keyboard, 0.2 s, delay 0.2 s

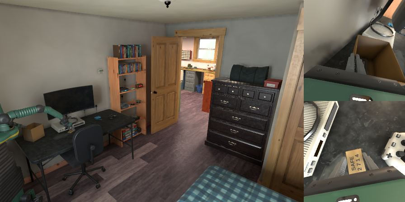R -1051 1109 2145, 13 87 48, 96 0 -27, 54. L -1583 1023 2049, 24 56 79, 96 0 -30, 4. Base. Camera 1185, 0 31 95, 100 -1 0

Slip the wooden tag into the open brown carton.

R> a31 r16 s8 k2 x8 L> x2
